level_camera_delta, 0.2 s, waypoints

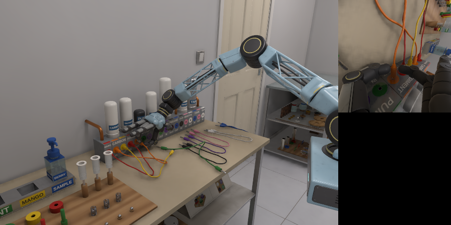R -136 565 1159, -55 69 -47, -47 -72 -51, 18, tips 0 -22 158, 30 117 164, 0 19 160, -30 114 166. Base. Camera 1415, 0 33 95, 100 0 0

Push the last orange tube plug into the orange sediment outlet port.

R504501495504504504490t500505500i500507493m500495500r500511491 B500500500
